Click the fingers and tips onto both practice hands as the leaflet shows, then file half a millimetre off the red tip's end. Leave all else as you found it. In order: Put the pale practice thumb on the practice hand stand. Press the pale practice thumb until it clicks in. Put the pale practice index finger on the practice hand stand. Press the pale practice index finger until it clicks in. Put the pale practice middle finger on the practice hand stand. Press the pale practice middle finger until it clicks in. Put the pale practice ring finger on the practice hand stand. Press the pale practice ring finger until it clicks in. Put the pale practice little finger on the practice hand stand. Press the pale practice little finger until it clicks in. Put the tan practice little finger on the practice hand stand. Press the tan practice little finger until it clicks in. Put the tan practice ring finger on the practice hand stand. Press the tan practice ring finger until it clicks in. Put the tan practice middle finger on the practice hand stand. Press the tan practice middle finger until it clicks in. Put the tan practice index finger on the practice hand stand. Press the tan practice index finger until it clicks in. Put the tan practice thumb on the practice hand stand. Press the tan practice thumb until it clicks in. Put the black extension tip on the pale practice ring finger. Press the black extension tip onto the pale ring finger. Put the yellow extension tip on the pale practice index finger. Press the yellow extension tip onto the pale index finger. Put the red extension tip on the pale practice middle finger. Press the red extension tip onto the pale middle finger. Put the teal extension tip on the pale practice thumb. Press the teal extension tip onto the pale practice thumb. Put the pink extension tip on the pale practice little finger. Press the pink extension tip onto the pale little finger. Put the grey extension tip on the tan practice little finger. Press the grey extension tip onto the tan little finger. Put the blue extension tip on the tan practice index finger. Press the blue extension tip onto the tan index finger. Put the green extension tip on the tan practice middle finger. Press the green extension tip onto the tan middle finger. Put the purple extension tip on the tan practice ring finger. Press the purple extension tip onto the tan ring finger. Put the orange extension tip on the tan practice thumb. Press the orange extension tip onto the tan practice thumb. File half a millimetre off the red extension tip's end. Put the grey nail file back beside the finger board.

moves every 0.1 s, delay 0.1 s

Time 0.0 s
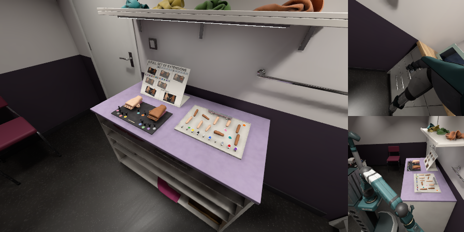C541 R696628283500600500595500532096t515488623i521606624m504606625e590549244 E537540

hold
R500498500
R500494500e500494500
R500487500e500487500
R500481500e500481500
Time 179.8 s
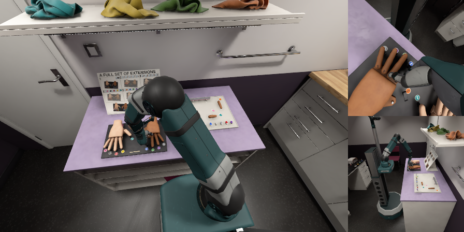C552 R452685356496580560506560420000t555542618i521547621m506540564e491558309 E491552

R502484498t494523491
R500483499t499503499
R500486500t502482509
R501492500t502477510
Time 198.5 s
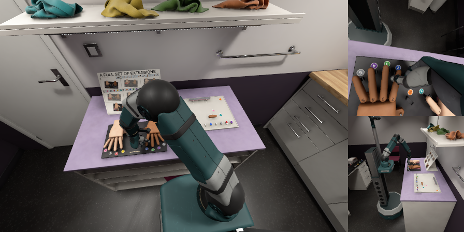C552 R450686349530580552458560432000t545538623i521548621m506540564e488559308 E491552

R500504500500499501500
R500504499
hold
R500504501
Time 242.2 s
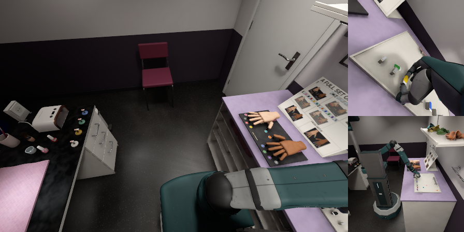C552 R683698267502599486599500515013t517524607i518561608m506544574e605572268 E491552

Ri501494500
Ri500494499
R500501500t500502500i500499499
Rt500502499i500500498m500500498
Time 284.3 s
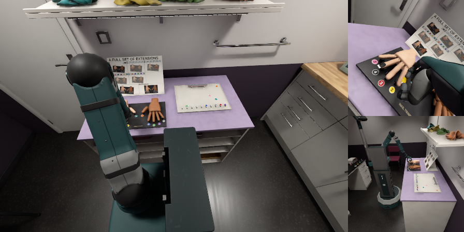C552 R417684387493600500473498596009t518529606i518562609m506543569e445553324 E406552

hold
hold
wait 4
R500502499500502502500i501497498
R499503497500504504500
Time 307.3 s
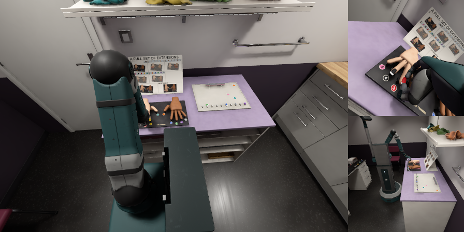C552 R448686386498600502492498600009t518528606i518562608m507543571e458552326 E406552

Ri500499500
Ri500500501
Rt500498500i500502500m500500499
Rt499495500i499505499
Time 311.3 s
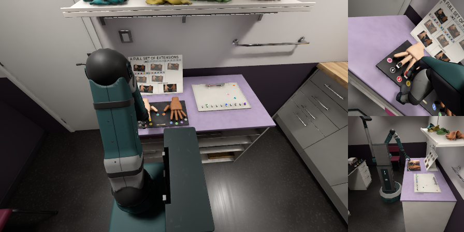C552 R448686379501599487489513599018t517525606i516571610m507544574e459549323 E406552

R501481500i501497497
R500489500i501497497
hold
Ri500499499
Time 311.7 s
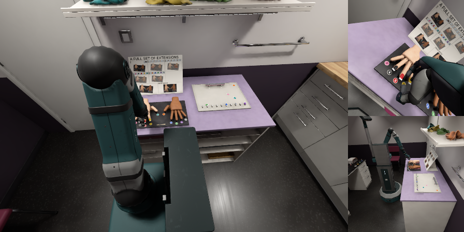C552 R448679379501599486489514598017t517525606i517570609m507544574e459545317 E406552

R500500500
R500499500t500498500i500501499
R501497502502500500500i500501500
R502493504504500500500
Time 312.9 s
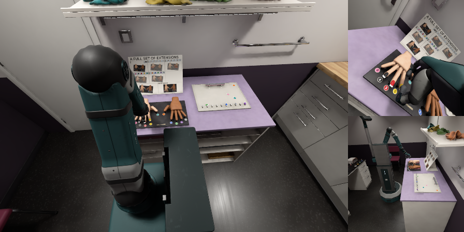C552 R450672384500600500491500600019t517523606i517570608m507544574e460543312 E406552

hold
B496500500
B490500500
B482500501
B474500501
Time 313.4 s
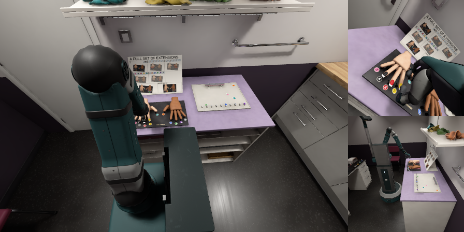C552 R450672384500600500491500600019t517523606i517570608m507544574e461543312 E406552

B466500501
B460500501
B454500502
B448500502
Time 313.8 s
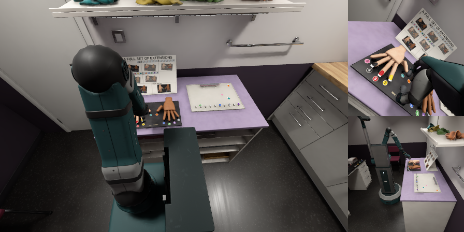C552 R450672384500600500491500600019t517523606i517570608m507544574e461543312 E406552

B443500503
B438500503
B435500503
B432500502
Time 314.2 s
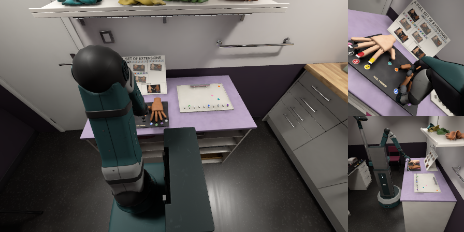C552 R450672384500600500491500600019t517523606i517570608m507544574e461543312 E406552

B429500502
B428500503
B428500503
B428500503
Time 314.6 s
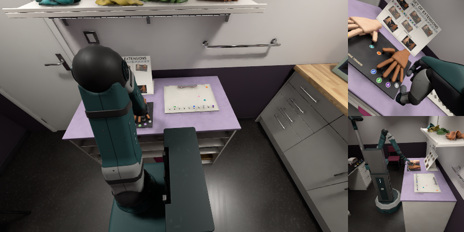C552 R450672384500600500491500600019t517523606i517570608m507544574e460543312 E406552

B429500503
B432500503
B435500502
B438500502
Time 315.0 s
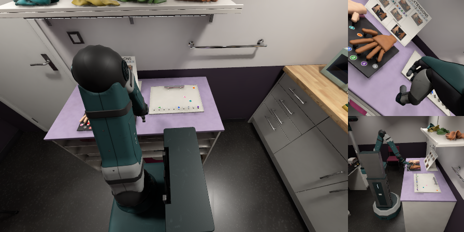C552 R449672384500600500491500600019t517523606i517570608m507544574e460543312 E406552

B442500502
B447500502
B453500502
B459500502
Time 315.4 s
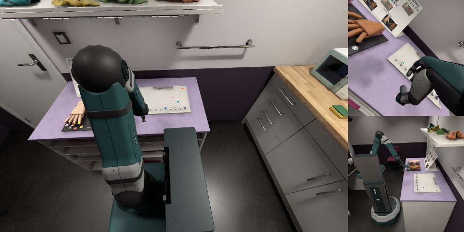C552 R449672384500600500491500600019t517523606i517570608m507544574e460543312 E406552

B466500502
B474500501
B481500500
B488500500
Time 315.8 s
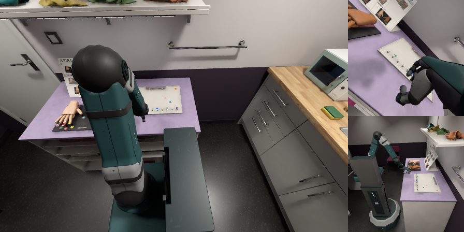C552 R449672384500600500491500600019t517523606i517570608m507544574e460543312 E406552

hold
hold
R500500501t500499500i500501500 B500500500
R505502508498504501500t498489505i498513507
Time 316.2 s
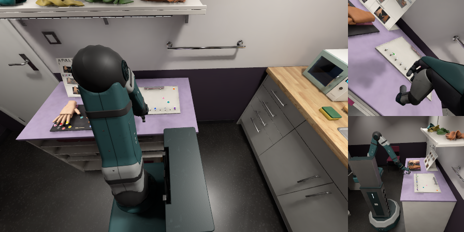C552 R450672384500600500491500600019t517523606i517570608m507544574e461543312 E406552

R511504517495508503500t498485512i498514512
R517506530490515506500t498486513
R524507541485523509500t498492508i500506506
R530507549481528510500t500497503
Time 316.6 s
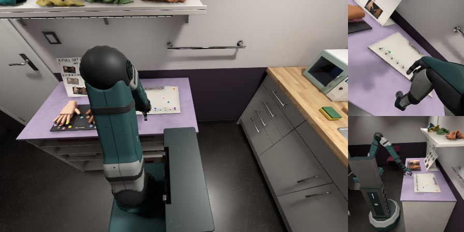C552 R453673391495600492503508600040t515509617i515584619m507544574e462546318 E406552

R532507553479531510500t499500501
R533507554479533509500t501500500
R533508554479532508500
R531509551482528506500
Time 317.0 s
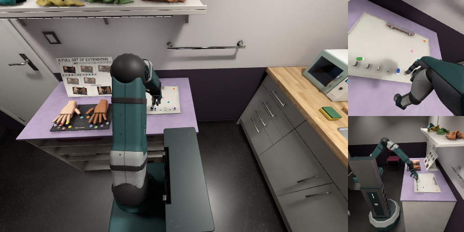C552 R465676412471591470542540582044t514507620i515587621m507544574e468560336 E406552

R527510545486523503500
R522510534491516502500
R517510525495510501500
R511508517498505500500
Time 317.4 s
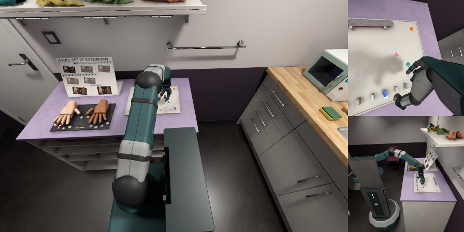C552 R476681430453581463562559551044t515507620i515587621m507544574e474584352 E406552

R506506510500502500500
R503503505
hold
hold
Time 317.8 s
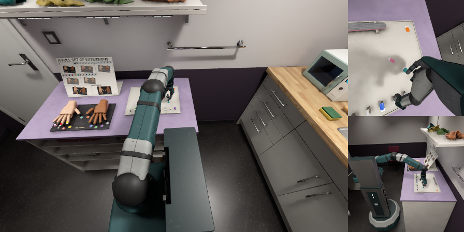C552 R479683436451580464564560547044t515506620i515587621m507544574e476594355 E406552

hold
R500499500500501500500
hold
R500500500500500500500
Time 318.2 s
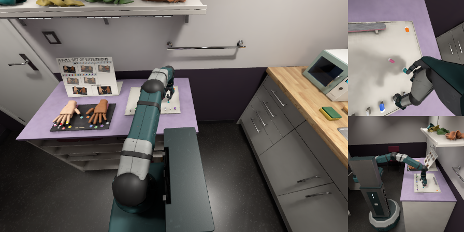C552 R479683436451580465565560547044t515506620i515587621m507544574e476594355 E406552

hold
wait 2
R502501506500501500500
R504504512
R504510512500501500500
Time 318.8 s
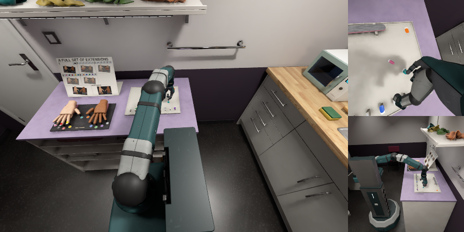C552 R480684438451580465565560546044t515506620i515587621m507544574e476598357 E406552

R503514508500501500500
R501512504
R500507501
R498502499
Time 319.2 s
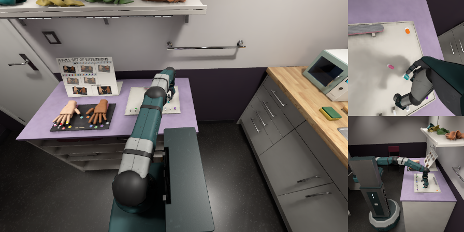C552 R481689441451580465565560546044t515506620i515587621m507544574e477605358 E406552

R497501497500497500500
R497501497500491500500
R497501496500485500500
R497501495500481500500i500501500
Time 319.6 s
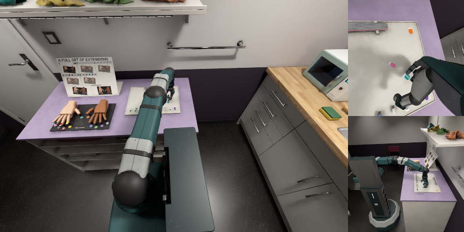C552 R480689440454580461561560551044t515506620i515586621m507544574e476604358 E406552

R498501495500478500500i500502500
R499500495500478500500
R499500494499478500500
R499501494499478500500
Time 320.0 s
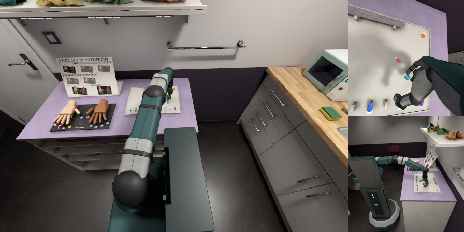C552 R480689437469580449542560568044t515506620i515587621m507544574e476604358 E406552

R499501494500478500500
R500501494500478500500
R500501494499478500500i500502500
R501501495499478500500
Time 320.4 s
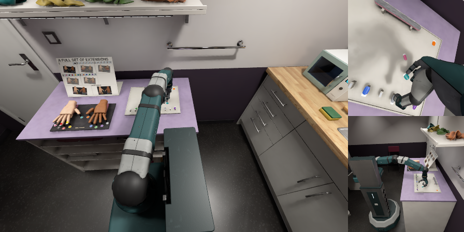C552 R481689434489580441514560579044t515506620i515587621m507544574e475602358 E406552

R501501495500478500500
R502501494500478500500
R502501494499478500500
R502501495499478500500
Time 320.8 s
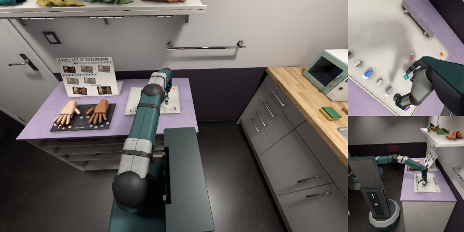C552 R482689432507580441491560580044t515506620i515587621m507544574e475601358 E406552

R503501495499478500500
R503501495499478500500
R504501496500478500500
R504501497500478500500
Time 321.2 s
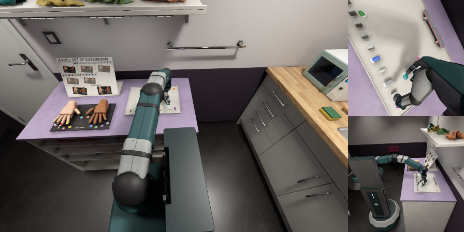C552 R485689431528580447462560571044t515506620i515587621m507544574e474599357 E406552

R504501496499478500500
R505501496499478500500
R505501497500478500500
R506501498500478500500
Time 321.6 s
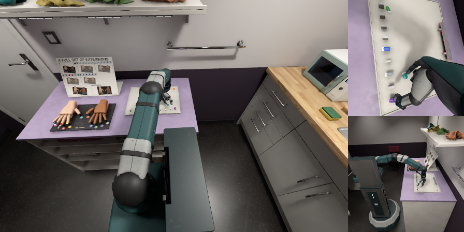C552 R487689430544580460441560555044t515506620i515587621m507544574e474596356 E406552

R506501498499478500500
R506501498499479500500
R505501499500480500500
R504501499500484500500
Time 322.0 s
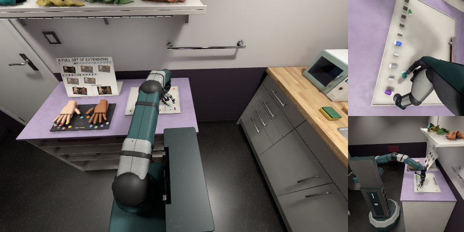C552 R489689430554580473429560536044t515506620i515587621m507544574e474595356 E406552

R502500500499490500500
R501495501
R500490501500499500500i501502500
R499487501i501500500
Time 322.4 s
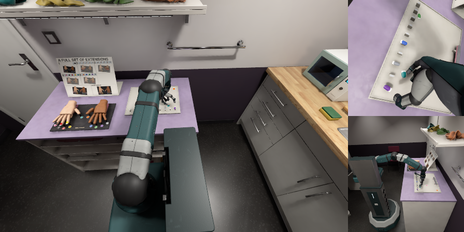C552 R490687430557580480425560526045t515506620i515589621m507544574e474593355 E406552

R499488500i500499500
R500492500
hold
Ri500499500
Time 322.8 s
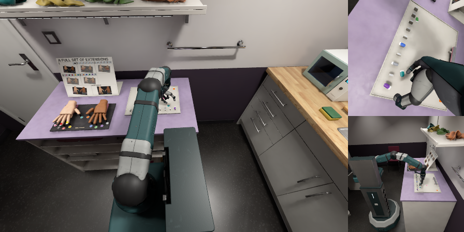C552 R490683430557580480425560526045t515507620i515588621m507544574e473591355 E406552

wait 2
R501500501500503500500
R503500503500506500500
R506500505500510500500
R507500505500513500500
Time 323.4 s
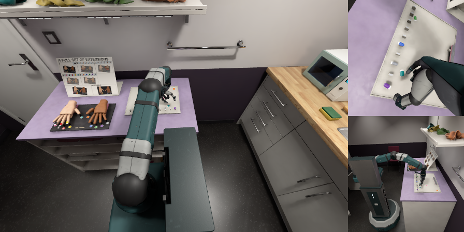C552 R491683431556580478426560530044t515507620i515587621m507544574e474593355 E406552

R506500505500512500500
R504499503500509500500
R502500501
R501500500
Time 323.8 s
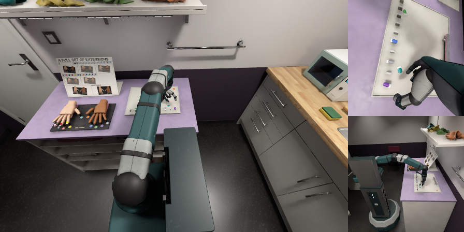C552 R493683433551580469432560541044t515506620i515587621m507544574e476597356 E406552

R501500500500500500500
hold
R500500500
hold
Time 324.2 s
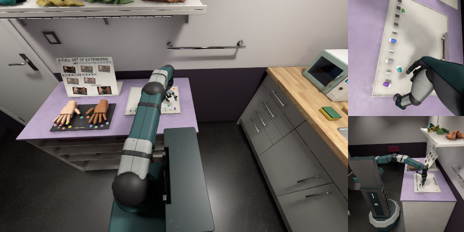C552 R493683433551580468432560542044t515506620i515587621m507544574e476598356 E406552

hold
R496500496500509500500
R492500492500520500500
R487500489500530500500
R485503488500535500500
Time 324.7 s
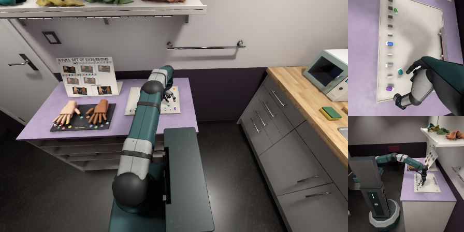C552 R491683430544580459442560555044t515506620i515587621m507544574e475596356 E406552

R488509491500527500500
R493514494500515500500
R497512498500506500500
R500507499
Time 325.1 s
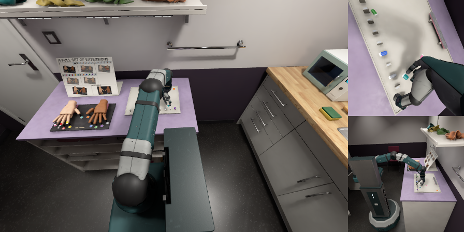C552 R486688426527580446463560571044t515506620i515587621m507544574e475593355 E406552

R501503498500499500500
R502501497500497500500
R503500496500491500500
R504500496500484500500
